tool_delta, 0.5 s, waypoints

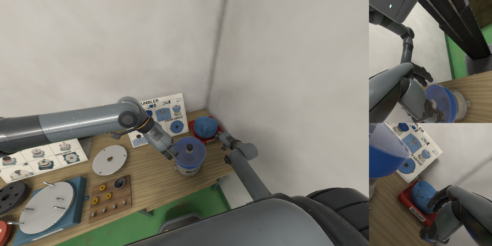R 222 653 410, 0 95 31, -40 -28 87, 46, tips 17 15 123, 26 78 124, 6 78 124, -13 40 67. L -82 456 259, 10 96 28, -77 -10 63, 69, tips 17 -4 124, 27 -89 125, 6 -89 124, -13 -40 67. Base. Head -14 49. Camera 770, 0 75 66, 100 0 0

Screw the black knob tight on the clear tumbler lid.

R500500500500500500501t500500500i500500500m500499500r500500499 L502501499499500497501t500501500i500500500m500500500r500500500
